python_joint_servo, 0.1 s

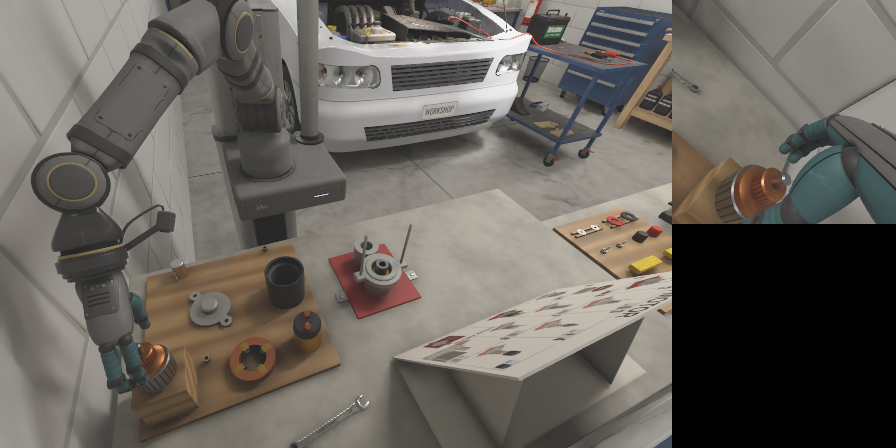R joints 20 34 -22 86 52 41 -67, 535 -262 980, 0 0 -100, 100 -4 0, 66, tips 13 -1 105, 18 78 106, 4 78 105. Torso joints 561. Base. Camera 799 -112 1379, -68 30 -67, 37 93 4
arm.servo_j([0.352, 0.595, -0.380, 1.499, 0.909, 0.708, -1.175])
arm.gripper.move(0.066)
arm.move_thumb(0.013, -0.001, 0.105)
arm.move_index(0.018, 0.078, 0.106)
arm.move_middle(0.004, 0.078, 0.105)
torso.move(0.561)
base.move(0.000, 0.000, 0.000)

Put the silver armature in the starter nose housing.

arm.servo_j([0.369, 0.616, -0.355, 1.518, 0.942, 0.673, -1.219])
arm.gripper.move(0.062)
arm.move_thumb(0.013, 0.002, 0.105)
arm.move_index(0.018, 0.076, 0.105)
arm.move_middle(0.004, 0.075, 0.105)
base.move(0.000, 0.000, 0.001)
